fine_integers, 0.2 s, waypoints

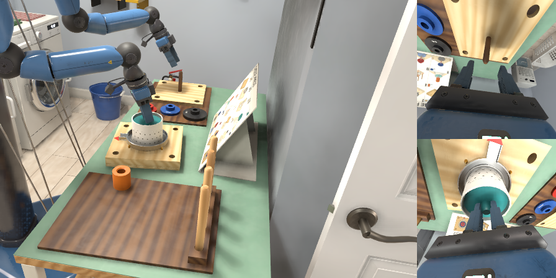R 447 -82 133, 25 9 -96, -34 94 0, 21. L 531 406 168, 50 -9 -86, 17 98 0, 55. Base. Camera 529 -1092 664, 11 85 -51, 99 -8 9
44651,-8249,13306,-5037,28341,667,2090,53099,40552,16797,2270,26054,-681,5500,0,0,0

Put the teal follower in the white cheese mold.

44611,-8326,15592,-5036,28334,670,3290,53069,40509,16756,2270,26057,-681,5500,-43,21,1
